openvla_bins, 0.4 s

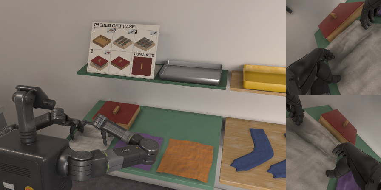R -203 259 1592, 4 87 48, 21 -48 85, 66, tips 15 6 124, 21 87 125, 4 87 125, -13 87 122, -27 89 109. L -394 238 1645, 4 87 48, -41 46 -79, 66, tips 15 -7 124, 21 -87 126, 4 -87 125, -12 -87 121, -28 -90 109. Base. Camera 1788, -5 -86 -50

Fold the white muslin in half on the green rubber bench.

127 131 129 128 128 128 175 128 128 128 128 128 128 128 128 128 128 128 128 128 128 128 128 130 129 128 128 128 174 128 128 128 128 128 128 128 129 129 128 128 128 128 128 128 128 128 128
